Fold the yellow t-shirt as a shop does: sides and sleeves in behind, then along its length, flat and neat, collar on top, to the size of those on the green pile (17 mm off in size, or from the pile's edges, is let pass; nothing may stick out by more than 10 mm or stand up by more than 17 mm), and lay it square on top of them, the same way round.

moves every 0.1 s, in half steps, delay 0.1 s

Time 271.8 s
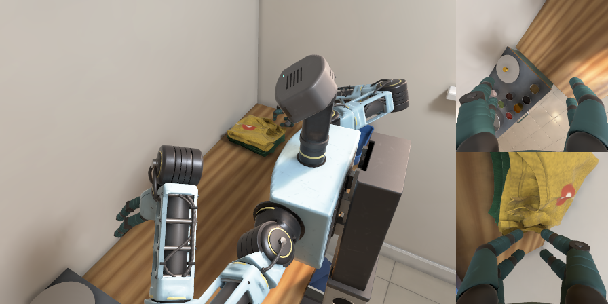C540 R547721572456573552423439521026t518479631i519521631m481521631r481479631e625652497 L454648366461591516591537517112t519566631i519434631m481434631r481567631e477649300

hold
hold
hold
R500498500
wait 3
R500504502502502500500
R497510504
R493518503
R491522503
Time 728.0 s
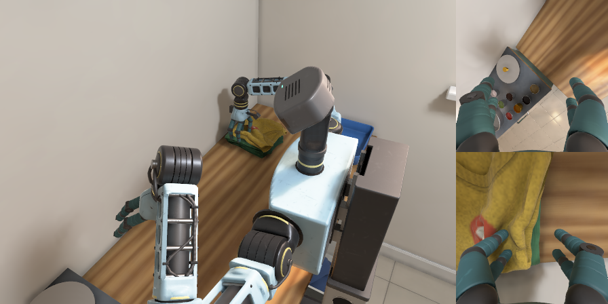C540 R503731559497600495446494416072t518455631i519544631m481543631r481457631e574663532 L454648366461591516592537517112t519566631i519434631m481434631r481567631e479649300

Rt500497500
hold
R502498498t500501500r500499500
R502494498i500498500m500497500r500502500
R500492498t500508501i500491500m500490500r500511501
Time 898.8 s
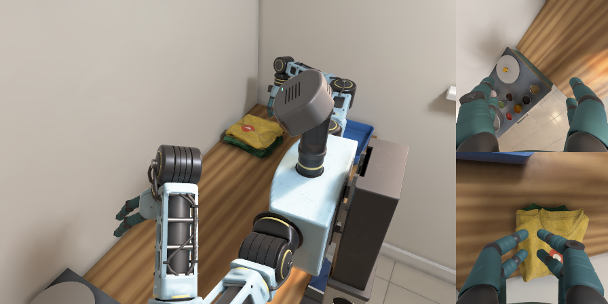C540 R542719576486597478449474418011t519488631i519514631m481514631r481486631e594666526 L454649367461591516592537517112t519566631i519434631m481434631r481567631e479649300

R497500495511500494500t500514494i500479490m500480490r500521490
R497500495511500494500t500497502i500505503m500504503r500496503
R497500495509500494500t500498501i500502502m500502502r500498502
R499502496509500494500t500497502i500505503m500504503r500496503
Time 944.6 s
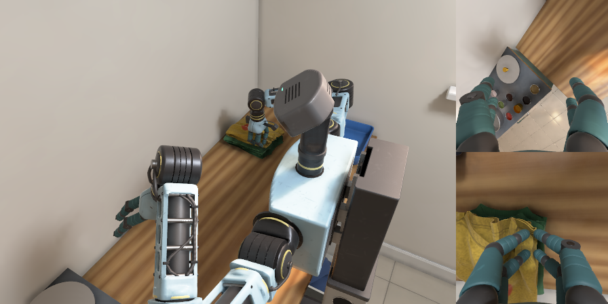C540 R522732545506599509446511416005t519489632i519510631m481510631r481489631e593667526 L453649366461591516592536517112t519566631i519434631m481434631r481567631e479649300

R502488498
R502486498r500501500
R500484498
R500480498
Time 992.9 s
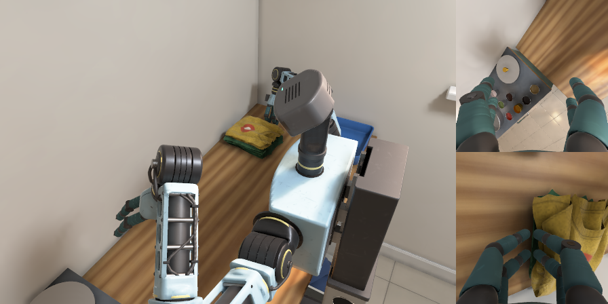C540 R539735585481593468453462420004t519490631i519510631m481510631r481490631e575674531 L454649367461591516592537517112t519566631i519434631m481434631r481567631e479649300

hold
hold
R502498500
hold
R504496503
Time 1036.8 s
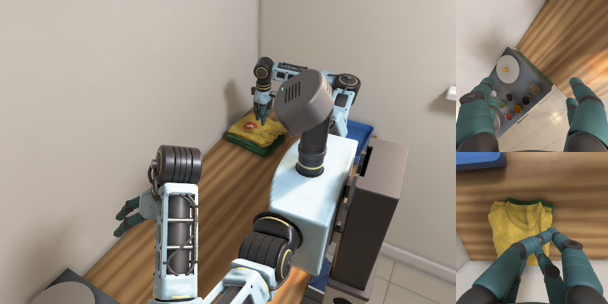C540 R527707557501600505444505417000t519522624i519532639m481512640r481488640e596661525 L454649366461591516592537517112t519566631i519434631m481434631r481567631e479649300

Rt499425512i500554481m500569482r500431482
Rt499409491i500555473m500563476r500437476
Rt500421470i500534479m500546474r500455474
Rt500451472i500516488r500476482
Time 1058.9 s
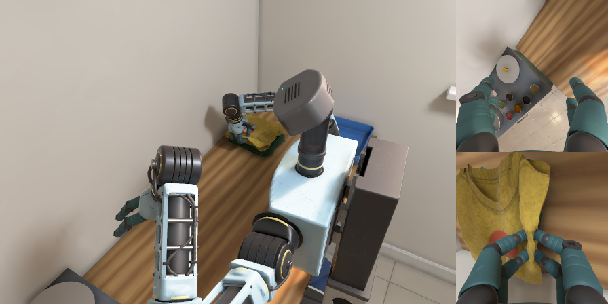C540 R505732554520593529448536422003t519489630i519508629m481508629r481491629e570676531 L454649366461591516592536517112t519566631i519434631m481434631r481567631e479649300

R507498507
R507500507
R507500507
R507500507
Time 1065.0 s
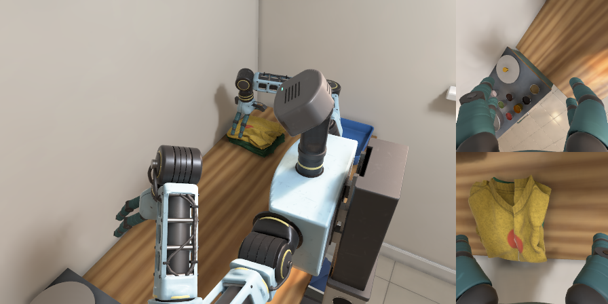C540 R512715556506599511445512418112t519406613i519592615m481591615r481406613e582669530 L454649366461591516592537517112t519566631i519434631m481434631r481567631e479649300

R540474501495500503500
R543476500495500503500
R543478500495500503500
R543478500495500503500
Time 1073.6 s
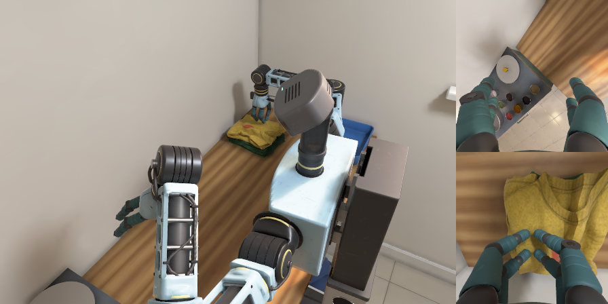C540 R527725579502600504446505416005t519490631i519510631m481510631r481490631e585668529 L454649366461591516592537517112t519566631i519434631m481434631r481567631e479649300

R502508498
R502508498
R502510498
R502510498
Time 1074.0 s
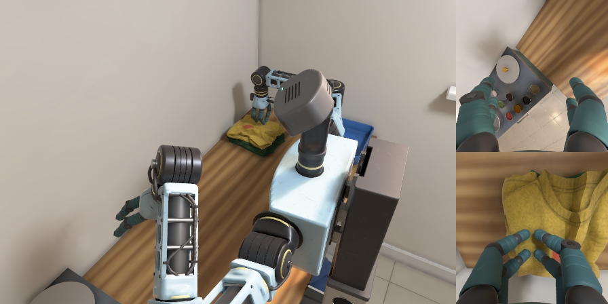C540 R527727579502600504446505416005t519490631i519510631m481510631r481490631e585669529 L454649366461591516592537517112t519566631i519434631m481434631r481567631e479649300

R502510498
R502510500
R504508503
R505506505
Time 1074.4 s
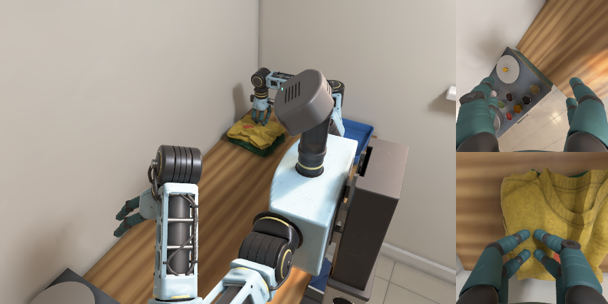C540 R527729579503600504446505416005t519490631i519510631m481510631r481490631e585669529 L454649366461591516592537517112t519566631i519434631m481434631r481567631e479649300

R505504507
R505502507
R507500507
R507500507
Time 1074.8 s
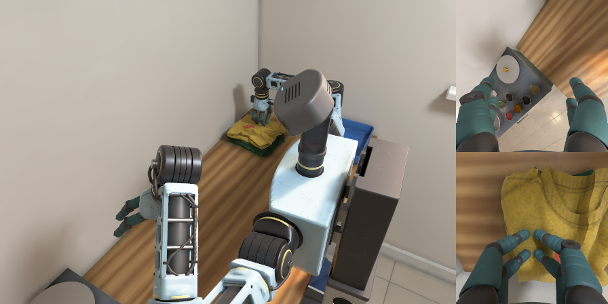C540 R527730580502600504446505416005t519490631i519510631m481510631r481490631e585669529 L454649366461591516592537517112t519566631i519434631m481434631r481567631e479649300

R507500505
R507500505
R507500507
R507498507
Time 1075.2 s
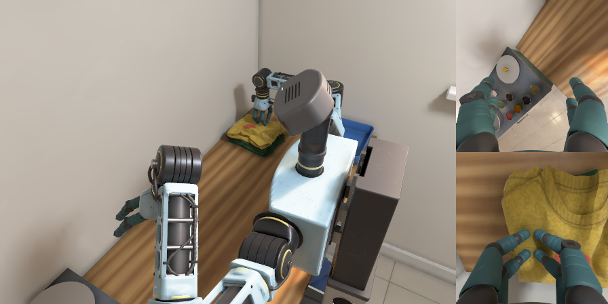C540 R528730582502600504446505416004t519490631i519510631m481510631r481490631e585669529 L454649366461591516592537517112t519566631i519434631m481434631r481567631e479649300

R505498505
R504498503
hold
hold
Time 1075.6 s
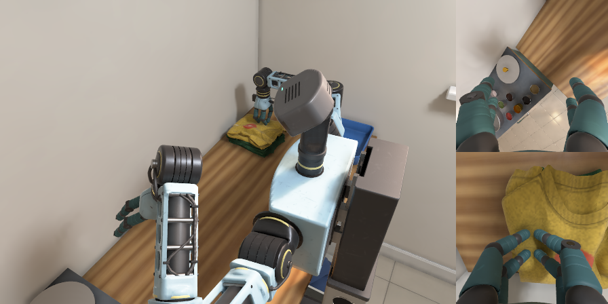C540 R529730583502600504446505416004t519490631i519510631m481510631r481490631e585669529 L454649366461591516592537517112t519566631i519434631m481434631r481567631e479649300

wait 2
R502496498
R502494498
R502490498
R500490498
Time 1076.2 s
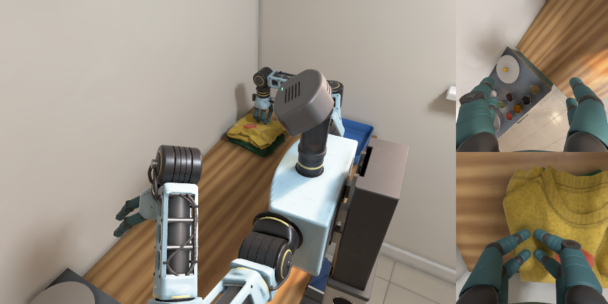C540 R529730583502600504446505416004t519490631i519510631m481510631r481490631e585669529 L454649366461591516592537517112t519566631i519434631m481434631r481567631e479649300

R500488498
R500486498
R500484498
R500482498
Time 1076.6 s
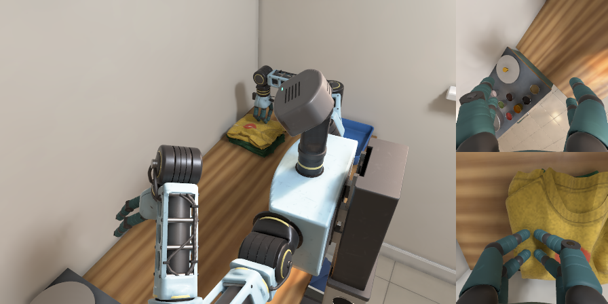C540 R529728583502600504446505416004t519490631i519510631m481510631r481490631e585669529 L454649366461591516592537517112t519566631i519434631m481434631r481567631e479649300

R497476493
R494470489
R488468486
R485468483
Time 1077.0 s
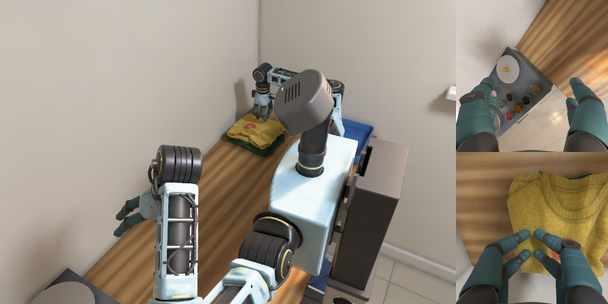C540 R528724582502600505446505416004t519490631i519510631m481510631r481490631e585669529 L454649366461591516592537517112t519566631i519434631m481434631r481567631e479649300

R482474478
R478482474498500500500
R475488471
R470490466496500501500
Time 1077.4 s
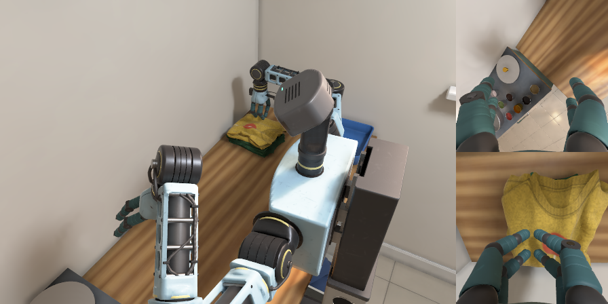C540 R525720579503600504446505416004t519490631i519510631m481510631r481490631e584668529 L454649366461591516592537517112t519566631i519434631m481434631r481567631e479649300

R466492463
R464494461495500503500
R462494461
R462494463495500503500
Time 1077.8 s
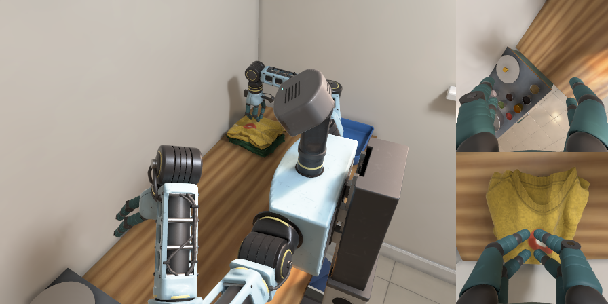C540 R519719573502600502445503416004t519490631i519510631m481510631r481490631e583669530 L454649366461591516592537517112t519566631i519434631m481434631r481567631e479649300

R464496465
R465498467e483502505
R467502470e485500503
R468506474
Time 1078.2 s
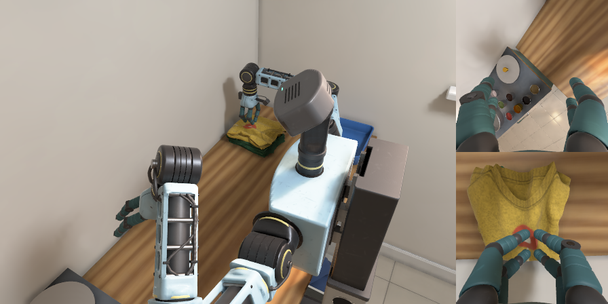C540 R513719567501600501446501416004t519490631i519510631m481510631r481490631e580670530 L454649366461591516592537517112t519566631i519434631m481434631r481567631e479649300

R470510476
R473512481
R482510487
hold
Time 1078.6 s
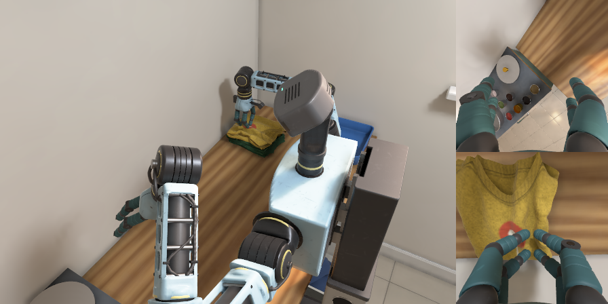C540 R507720563501600501446501416004t519490631i519510631m481510631r481490631e577671531 L454649366461591516592537517112t519566631i519434631m481434631r481567631e479649300

hold
hold
R500500498
R500504498
R500508498
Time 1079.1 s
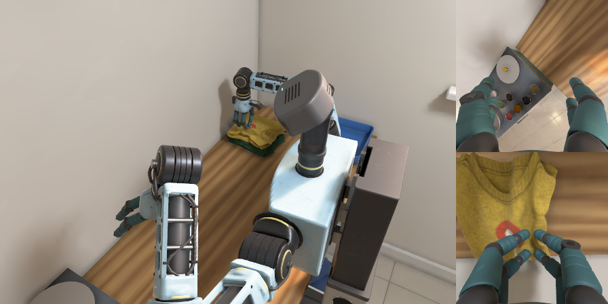C540 R507721563501600500446501416004t519490631i519510631m481510631r481490631e576671531 L454649366461591516592537517112t519566631i519434631m481434631r481567631e479649300

R502510498
R502512498
R502512498
R502512498
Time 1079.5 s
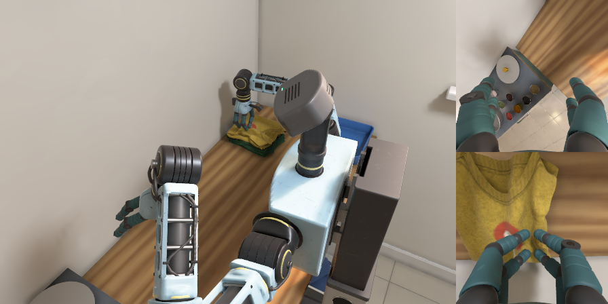C540 R507723563501600500446501416004t519490631i519510631m481510631r481490631e576671531 L454649366461591516592537517112t519566631i519434631m481434631r481567631e479649300

R502512498
R500512498
R500510498
R499510496
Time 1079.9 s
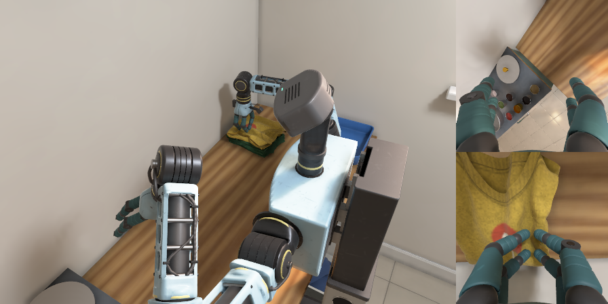C540 R507725563501600500446501416004t519490631i519510631m481510631r481490631e576672531 L454649366461591516592537517112t519566631i519434631m481434631r481567631e479649300

R499508496
R499510494
R499510494
R499510494
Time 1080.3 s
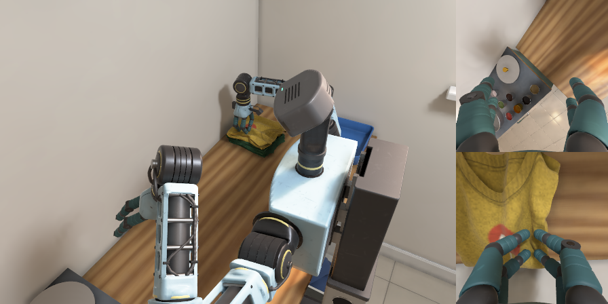C540 R506727562501600500445501416004t519490631i519510631m481510631r481490631e576672531 L454649366461591516592537517112t519566631i519434631m481434631r481567631e479649300

R499510494
R499510494
R499510494
R499508496
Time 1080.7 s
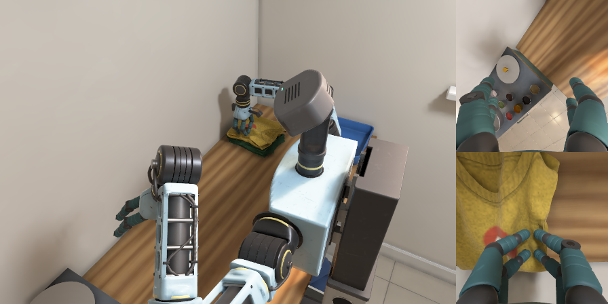C540 R506729562501600500446501416004t519490631i519510631m481510631r481490631e576672531 L454649366461591516592537517112t519566631i519434631m481434631r481567631e479649300

R499508496
R499508496
R499508496
R501506496
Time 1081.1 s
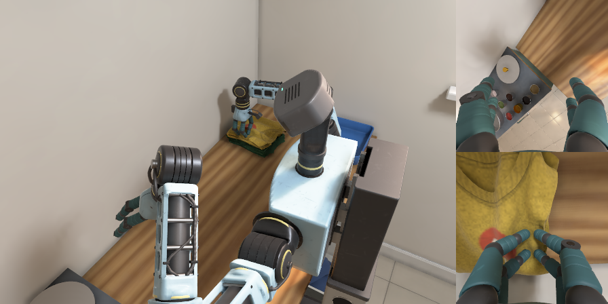C540 R506731561501600500446501416004t519490631i519510631m481510631r481490631e576673531 L454649366461591516592537517112t519566631i519434631m481434631r481567631e479649300

R500506498
R500504498
R500504498
R500504498
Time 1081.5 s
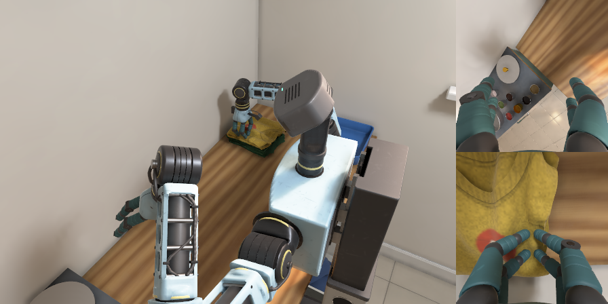C540 R505732561501600500446501416004t519490631i519510631m481510631r481490631e576673531 L454649366461591516592537517112t519566631i519434631m481434631r481567631e479649300

hold
hold
R502502498m500500499
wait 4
R502502500m500500501
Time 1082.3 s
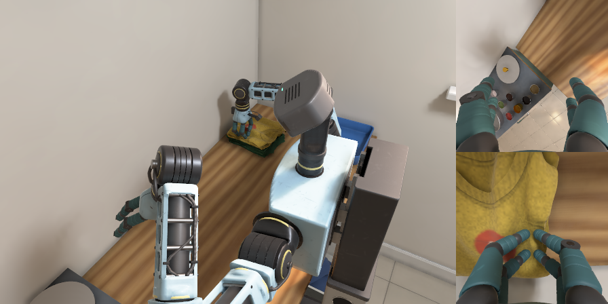C540 R505732561501600501446501416004t519490631i519510631m481510631r481490631e576673531 L454649366461591516592537517112t519566631i519434631m481434631r481567631e479649300

R502504498i500501500
hold
R500504498
hold
Rt499500500
Ri500501500
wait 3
Rm500501500r500501500
Rt501500501
hold
Ri500502501
Rm500501501
hold
hold
Rt500500499i500501501
hold
R502500500
R502498500
R502496498m500502500
R502494498
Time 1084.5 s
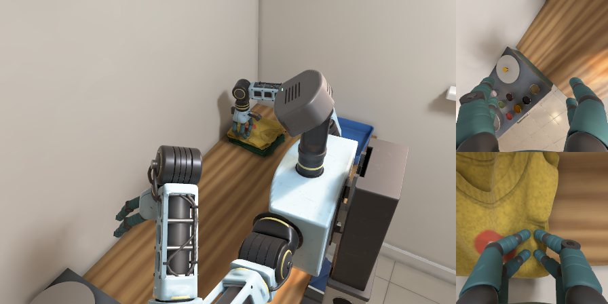C540 R505732561501600501446501416004t519490631i519510631m481510631r481490631e576673531 L454649366461591516592537517112t519566631i519434631m481434631r481567631e479649300

R502490498
R502486498t500499501m500501500
R500482498i500500499m500499500
R500480498r500499500
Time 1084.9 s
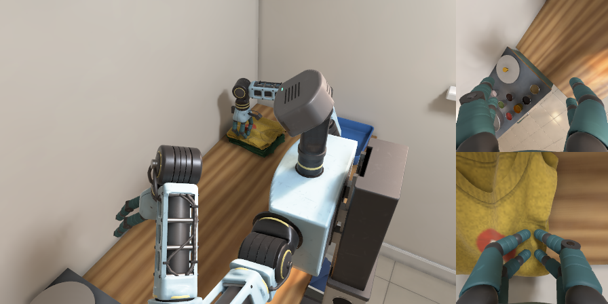C540 R506731561501600500446501416004t519490631i519511632m481511631r481490631e576673531 L454649366461591516592537517112t519566631i519434631m481434631r481567631e479649300

R500478498
R503476496i500499500
R503474494
R506474491
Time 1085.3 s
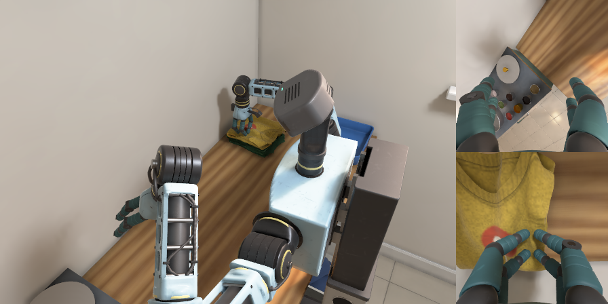C540 R505728560501600500446501416005t519489632i519511631m481510631r481490631e576672531 L454649366461591516592537517112t519566631i519434631m481434631r481567631e479649300

R506480487502500498500
R509486483505500497500
R512492478509502494500
R516496468514504490500
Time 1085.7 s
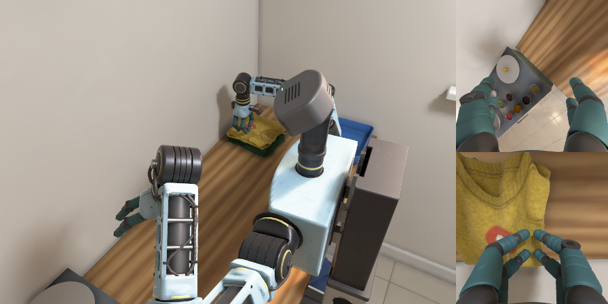C540 R506724559501600502446502416004t519489632i519510631m481510631r481490631e577671531 L454649366461591516592537517112t519566631i519434631m481434631r481567631e479649300

R518498458519504487500
R521500451519504487500
R523500449521504486500
R526500448521504486500
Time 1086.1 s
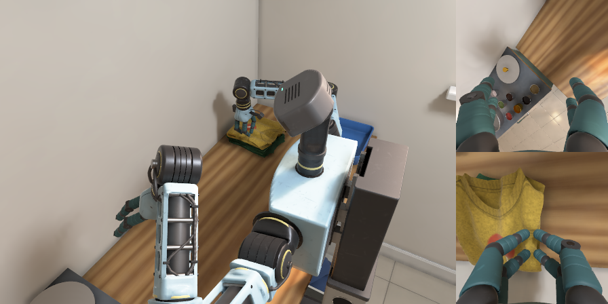C540 R509724553508599511444514418004t519489632i519510631m481510631r481490631e580671530 L454649366461591516592536517112t519566631i519434631m481434631r481567631e479649300

R525500454519504485500
R523500462519504487500
R520502469516504489500
R519504473514504488500
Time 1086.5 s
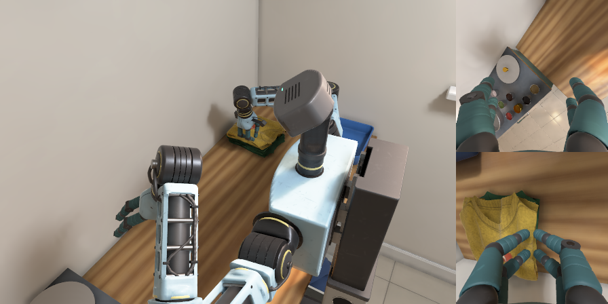C540 R513724545516596523444528422004t519489632i519510631m481510631r481490631e581671530 L454649366461591516592536517112t519566631i519434631m481434631r481567631e479649300

R516508477512504490500
R516512481512502490500
R513514482510502492500
R513516484510502492500
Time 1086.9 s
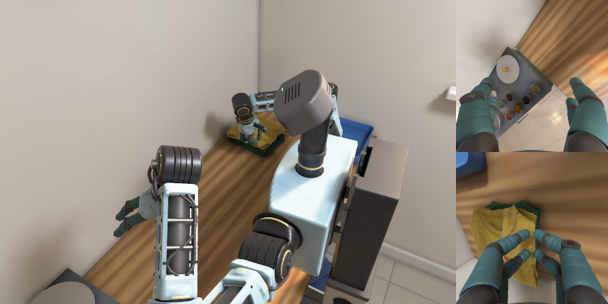C540 R516725541522593530445538426004t519489632i519510631m481510631r481490631e580671530 L454649366461591516592536517112t519566631i519434631m481434631r481567631e479649300

R513516486510502492500
R510516490509502494500
R507512493507502495500
hold
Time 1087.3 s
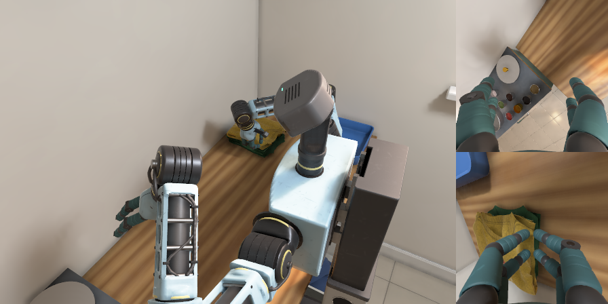C540 R518728539527589536446545429004t519489632i519510631m481510631r481490631e579673530 L454649366461591516592536517112t519566631i519434631m481434631r481567631e479649300

hold
hold
hold
R502502500
R502504500
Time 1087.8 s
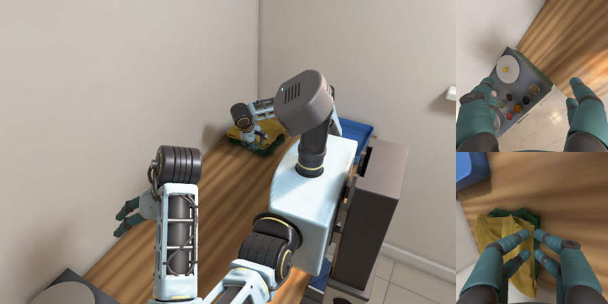C540 R519729539528589537446546430004t519489632i519510631m481510631r481490631e578673531 L454649366461591516592537517112t519566631i519434631m481434631r481567631e479649300

R502508498
R502510498500502500500
R504510499
R504510501
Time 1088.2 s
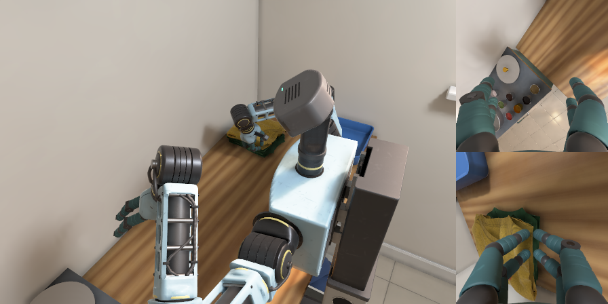C540 R519730539529589537446547430004t519489632i519510631m481510631r481490631e578674530 L454649366461591516592536517112t519566631i519434631m481434631r481567631e479649300

R504510501
R504510501
R504508501
R506508503
